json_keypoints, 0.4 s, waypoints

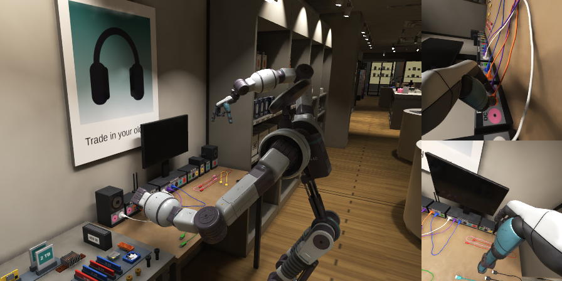R 586 -160 503, -1 16 -99, 99 -12 -3, 85, tips 21 -14 152, 22 129 153, 8 55 93. L 815 409 58, 76 -6 -65, -3 99 -12, 0, tips 18 -45 153, 25 -70 155, 9 -56 79. Base. Camera -321 1540 835, 49 -84 -24, -86 -50 1
{"right": {"points": [587.3, -178.7, 621.6, 533.5, -153.6, 504.7, 638.2, -165.7, 501.5], "thumb": [21.4, -13.9, 151.8], "index": [21.8, 129.4, 152.6], "middle": [8.4, 54.5, 93.2]}, "left": {"points": [724.0, 416.0, 135.8, 814.7, 419.0, 56.8, 815.3, 399.1, 59.1], "thumb": [18.5, -45.0, 152.7], "index": [24.7, -69.7, 155.2], "middle": [8.6, -56.2, 78.9]}, "base": [0.0, 0.0, 0.000]}

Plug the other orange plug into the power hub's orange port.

{"right": {"points": [588.4, -252.2, 601.1, 540.8, -177.4, 504.5, 639.6, -211.0, 487.6], "thumb": [21.2, -13.5, 151.9], "index": [21.7, 129.5, 152.6], "middle": [8.4, 54.5, 93.1]}, "left": {"points": [722.9, 414.1, 135.8, 813.7, 417.3, 56.7, 814.2, 396.9, 59.1], "thumb": [26.2, -75.0, 140.7], "index": [30.1, -39.6, 141.3], "middle": [8.6, -55.6, 78.4]}}
